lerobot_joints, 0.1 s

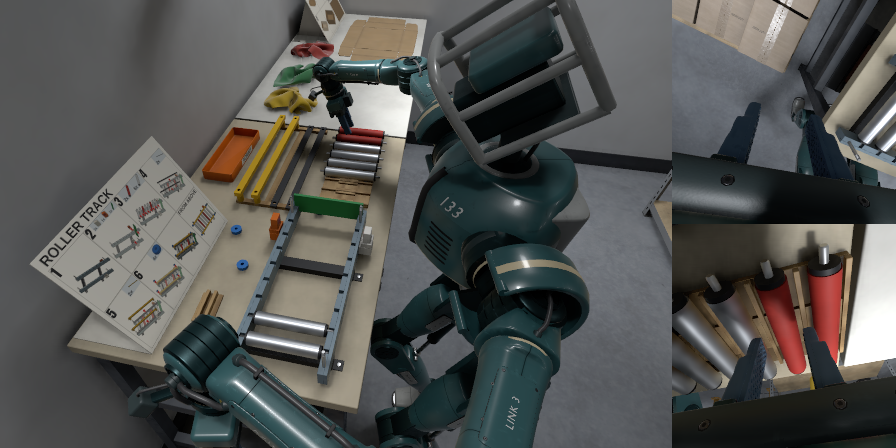R joints 66 86 -78 56 -91 100 -18, 258 -685 70, -37 8 -93, -21 -98 0, 37. L joints 110 64 -97 99 101 -100 35, 448 344 231, 0 0 -100, 0 -100 0, 45. Torso joints 379. Base. Camera 311 565 843, 0 -71 -70, -100 1 0
{"right_j1.pos": 65.6, "right_j2.pos": 85.7, "right_j3.pos": -78.2, "right_j4.pos": 56.3, "right_j5.pos": -91.3, "right_j6.pos": 99.7, "right_j7.pos": -18.0, "right_grip.pos": 34, "left_j1.pos": 110.2, "left_j2.pos": 63.8, "left_j3.pos": -97.0, "left_j4.pos": 98.8, "left_j5.pos": 100.6, "left_j6.pos": -99.8, "left_j7.pos": 35.5, "left_grip.pos": 41, "t1.pos": 379.3, "forward.pos": 0.0, "left.pos": 0.0, "turn_left.pos": 0.0}

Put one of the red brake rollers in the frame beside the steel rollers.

{"right_j1.pos": 64.5, "right_j2.pos": 85.2, "right_j3.pos": -78.7, "right_j4.pos": 55.8, "right_j5.pos": -90.6, "right_j6.pos": 98.2, "right_j7.pos": -18.1, "right_grip.pos": 34, "left_j1.pos": 110.2, "left_j2.pos": 63.8, "left_j3.pos": -97.0, "left_j4.pos": 98.8, "left_j5.pos": 100.6, "left_j6.pos": -99.8, "left_j7.pos": 35.5, "left_grip.pos": 41, "t1.pos": 379.3, "forward.pos": 0.1, "left.pos": 0.1, "turn_left.pos": 0.0}
